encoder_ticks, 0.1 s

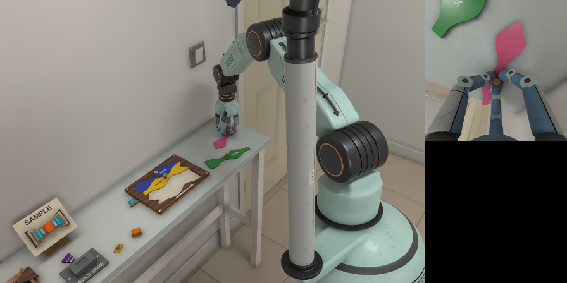R joints 9 54 75 2 44 -26, 588 -93 22, 1 0 -100, 96 28 1, 11, tips 0 -12 147, 12 7 147, -13 8 147. Torso joints 291. Base. Camera -444 655 927, 67 -44 -60, -58 -81 -5
2148,2660,2900,2068,2552,1750,11,0,-12,147,12,7,147,-13,8,147,291,0,0,2048

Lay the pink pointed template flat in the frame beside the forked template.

2148,2660,2900,2069,2552,1750,0,0,-8,147,9,6,147,-11,6,147,291,0,0,2048
